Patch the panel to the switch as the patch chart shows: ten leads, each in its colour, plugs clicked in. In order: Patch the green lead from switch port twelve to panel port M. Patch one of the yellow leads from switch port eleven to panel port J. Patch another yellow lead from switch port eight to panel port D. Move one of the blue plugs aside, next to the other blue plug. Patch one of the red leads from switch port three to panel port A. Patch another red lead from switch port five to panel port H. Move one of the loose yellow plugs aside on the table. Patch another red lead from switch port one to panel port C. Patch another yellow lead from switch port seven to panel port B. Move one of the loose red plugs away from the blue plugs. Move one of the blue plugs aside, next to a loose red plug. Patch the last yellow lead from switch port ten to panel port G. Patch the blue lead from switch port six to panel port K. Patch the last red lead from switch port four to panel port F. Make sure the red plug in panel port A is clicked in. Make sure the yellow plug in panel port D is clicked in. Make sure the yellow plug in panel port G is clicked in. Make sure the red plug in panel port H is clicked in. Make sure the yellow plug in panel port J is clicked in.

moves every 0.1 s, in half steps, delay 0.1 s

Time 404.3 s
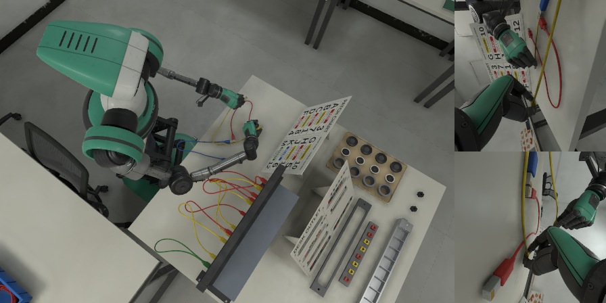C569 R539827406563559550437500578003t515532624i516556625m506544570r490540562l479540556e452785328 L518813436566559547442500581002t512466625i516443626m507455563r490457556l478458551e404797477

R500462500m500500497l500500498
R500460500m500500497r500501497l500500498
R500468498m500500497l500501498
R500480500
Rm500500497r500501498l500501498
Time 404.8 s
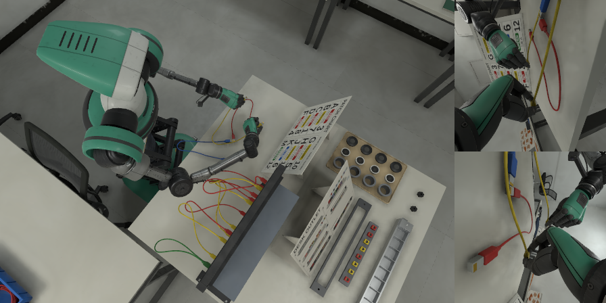C569 R539819406563559550437500578003t515532624i516557626m507544566r490541558l478540553e453785325 L518813436566559547442500581002t512466625i516443626m507455563r490457556l478458551e404797477

hold
hold
Rr500502499l500501499
hold
hold
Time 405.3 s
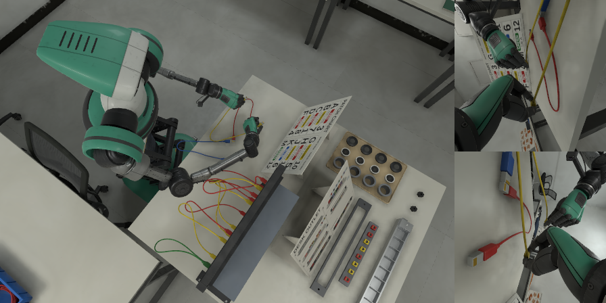C569 R539819406563559550437500578003t515532624i516557626m507544563r490542556l478542551e453784325 L518813436566559547442500581002t512466625i516443626m507455563r490457556l478458551e404797477

hold
R500488500 L500488500
R500472500 L500472500
R500446500 L500446502
R500424498 L498424500
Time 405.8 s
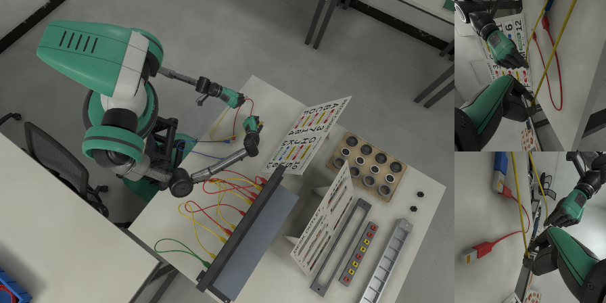C569 R539815406563559550437500578003t515532624i516557626m507544563r490543556l478542551e453784325 L518809436566559547442500581002t512466625i516443626m507455563r490457556l478458551e405797478

R500400500 L498402500
R500386500e526466480 L500392498
R502380498499502504500 L505396497500502500500i502513495
R505380495497502508500 L511412492500504500500t501489497i502512496
R507382495494504511500 L521438485500508500500
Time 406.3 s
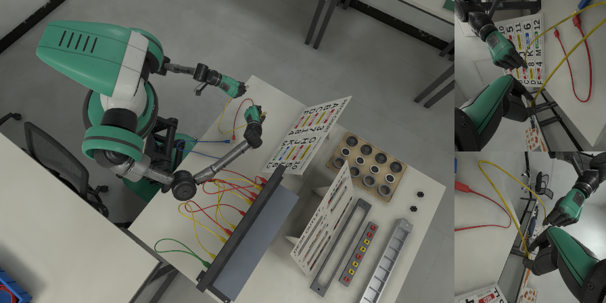C569 R539789406563560549438500579003t515532624i516557626m507544563r490543556l478542551e458778320 L519786436566559547443500582003t512467625i516443626m507455563r490457556l478458551e416797479

R511380492489506514500 L530458481500510500500
R513378492487506516500 L536474478500512500500
R514378490487508518500 L538480476498512500500
R512380490487508520500 L541482474498514500500
R512382488487508520500 L541482472500514500500e543494485
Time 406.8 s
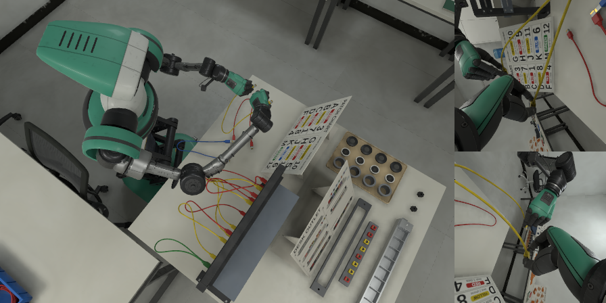C569 R542760403556572540443499582003t515532624i516557626m507544563r490543556l478542551e469761322 L527777430570559540450500587002t511466625i516443626m507455563r490457556l478458551e431795477

R512384486487508518500 L539482474500514498500e541494484
R509392481489508516500 L535482473500514498500
R497414467492510511500 L525478474500516498500i502513496
R488436451495512503500 L517474472500516498500i502512496
R475466431498514498500 L505470470500516498500
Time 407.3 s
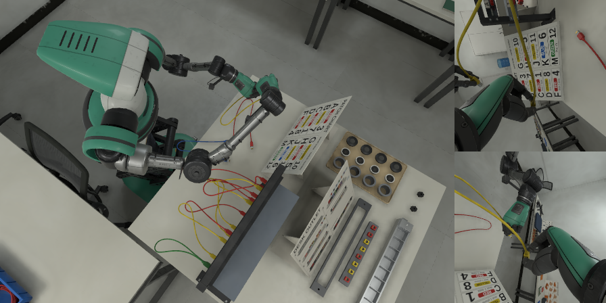C569 R543735397548583529449500586003t515532624i516557626m507544563r490543556l478542551e476739328 L536772423575558532461500592002t511466625i516443626m507455563r490457556l478458551e442793474

R465486417501514494500e479530419 L497466469500518498500i501511496
R458500410503514492500t501508498i502491497e469544408 L493464468501520496500
R458502412506512491500t501510498i502489496m500501499 L493464470501518496500
R460504420506512491500t501512497i502487495 L492468474501516496500
R467504432503510492500t502514496i502485494 L493470479500514498500
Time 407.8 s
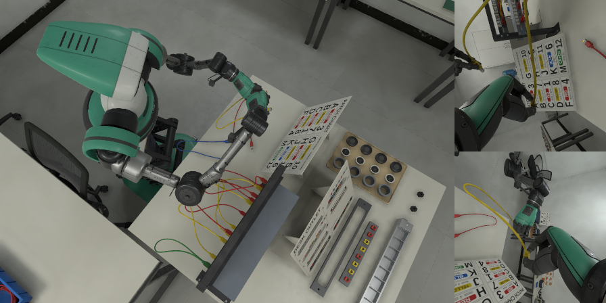C569 R534732377557579525460500591004t515532624i516556626m507545563r490543556l478542551e471745309 L536764415581556520475500597002t511466625i516443626m507455563r490457556l478458551e448790473

R476502449503508496500t502516495i503484494 L496480485500512498500
R483502469500504498500t502517494i503483493 L498486489
R492502487
R497502495500500500500t501511496i501488495
Rt501506498i501492497
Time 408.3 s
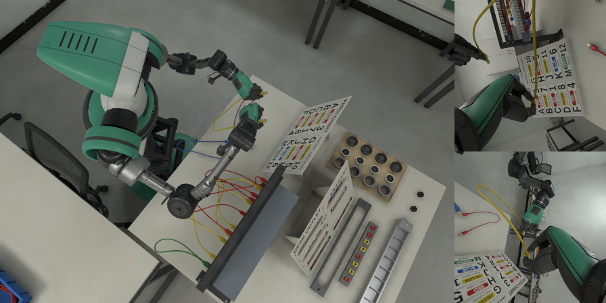C569 R530733367561576523464501593003t515533624i516556625m507545562r490543556l478542551e464750299 L535760412582555515482500598002t511466625i516443626m507455563r490457556l478458551e452788473

hold
R500498500
Rt501508498i501493498 B500499496
B499497484
L500498500500502500500 B498494466
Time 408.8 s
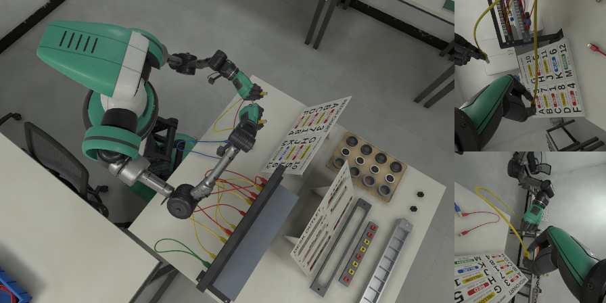C569 R530732366561576522465500594004t515532624i516557625m507545562r490543556l478542551e464751299 L535760411582555514483500598002t511466625i516443626m507455563r490457556l478458551e452788472

L499498496 B498491449
B497488437
B497487430
B496487429
L498498502 B497488434
